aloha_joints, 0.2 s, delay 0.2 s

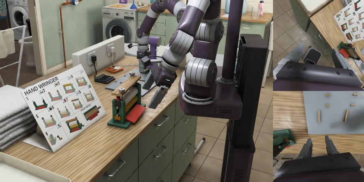R joints 38 38 17 90 1 36 148, 398 -452 156, -1 2 -100, -12 -99 -2, 44. L joints 70 -19 17 131 35 51 112, 232 368 360, 45 -8 -89, 36 -90 26, 94. Torso joints 852. Base. Camera 80 1403 836, 17 -90 -40, -98 -19 0
[1.223, -0.329, 0.300, 2.291, 0.612, 0.890, 1.956, 1.00, 0.668, 0.668, 0.288, 1.577, 0.017, 0.622, 2.585, 0.47, 0.852, 0.000, 0.000, 0.000]

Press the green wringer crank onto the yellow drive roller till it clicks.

[1.222, -0.329, 0.300, 2.292, 0.611, 0.888, 1.957, 1.00, 0.820, 0.950, 0.227, 1.281, -0.004, 0.683, 2.775, 0.47, 0.852, 0.000, 0.000, 0.000]
